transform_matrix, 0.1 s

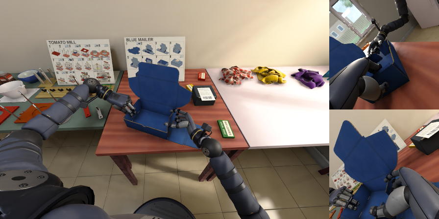R 485 98 74, 4 99 -16, 100 -4 3, 47, tips 22 5 125, 16 91 126, 6 44 73, -9 40 64, -21 40 58. L 476 312 43, 8 -36 -93, 6 93 -36, 3, tips 14 -44 121, 24 -61 126, 5 -62 126, -11 -42 54, -22 -42 51. Base. Camera 121 20 523, 66 19 -72, 28 -96 0
right matrix: -0.023 0.999 0.040 0.485 0.165 -0.036 0.986 0.098 0.986 0.029 -0.164 0.074; gripper: 0.047; thumb: 0.022 0.005 0.125; index: 0.016 0.091 0.126; middle: 0.006 0.044 0.073; ring: -0.009 0.040 0.064; little: -0.021 0.040 0.058
left matrix: -0.996 0.056 0.075 0.476 0.025 0.933 -0.359 0.312 -0.090 -0.356 -0.930 0.043; gripper: 0.003; thumb: 0.014 -0.044 0.121; index: 0.024 -0.061 0.126; middle: 0.005 -0.062 0.126; ring: -0.011 -0.042 0.054; little: -0.022 -0.042 0.051
base: 0.000 0.000 0.000

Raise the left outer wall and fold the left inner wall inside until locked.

right matrix: -0.016 0.999 0.038 0.489 0.173 -0.035 0.984 0.099 0.985 0.022 -0.172 0.066; gripper: 0.050; thumb: 0.015 0.002 0.125; index: 0.015 0.091 0.126; middle: 0.006 0.044 0.072; ring: -0.010 0.040 0.064
left matrix: -0.999 0.037 -0.012 0.475 0.039 0.965 -0.259 0.311 0.003 -0.259 -0.966 0.019; gripper: 0.000; thumb: 0.017 -0.051 0.118; index: 0.022 -0.049 0.122; middle: 0.005 -0.050 0.121; ring: -0.011 -0.043 0.056
